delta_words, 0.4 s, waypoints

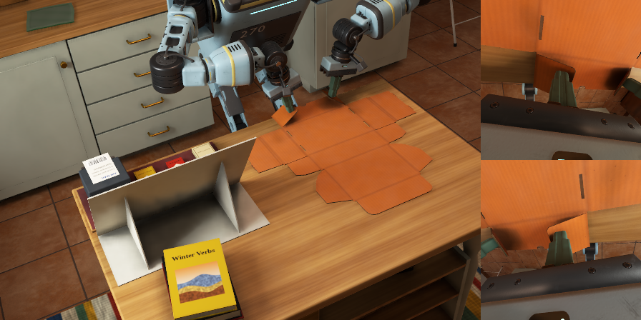R 60 1112 1574, 21 97 10, -88 24 -42, 0. L 203 1112 1642, -22 97 -10, -88 -24 -41, 0. Base. Camera 1163, -5 64 77, 100 9 0

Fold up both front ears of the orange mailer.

R right 8 down 31 away 5 tipaway 3 tipright 5 L left 8 down 31 near 5 tipnear 2 tipleft 5 open 1 B500500500
